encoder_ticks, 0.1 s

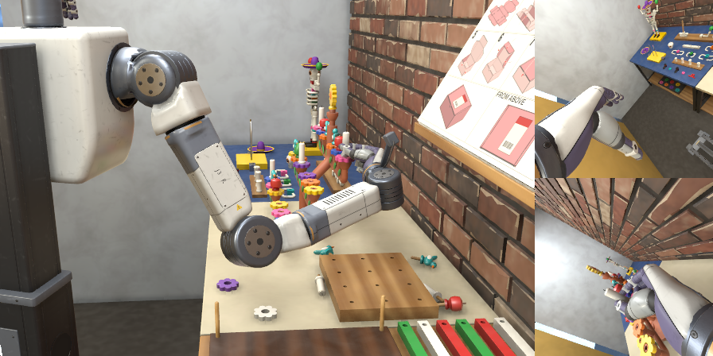R joints -4 26 48 87 111 -66 20, 469 -508 278, 51 85 16, 86 -51 -4, 2, tips 17 34 124, 16 58 126, 7 45 63, -10 43 57, -22 42 52. L joints 120 54 -78 92 86 -97 37, 548 300 588, 0 0 -100, -100 0 0, 96, tips 15 12 123, 21 -106 124, 4 -106 125, -13 -107 122, -28 -104 102. Torso joints 760. Base. Camera -920 -696 601, 93 26 -28, 27 -96 -1
2005,2345,2593,3034,3313,1294,2271,2,17,34,124,16,58,126,7,45,63,-10,43,57,-22,42,52,3415,2663,1165,3091,3028,946,2469,96,15,12,123,21,-106,124,4,-106,125,-13,-107,122,-28,-104,102,760,0,0,2048

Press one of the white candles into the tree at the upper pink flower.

2009,2339,2591,3009,3313,1284,2247,0,21,72,104,24,21,104,7,45,63,-11,43,56,-21,41,51,3415,2658,1164,3087,3027,946,2470,96,15,12,123,21,-106,124,4,-106,125,-13,-107,122,-28,-104,102,760,0,0,2048
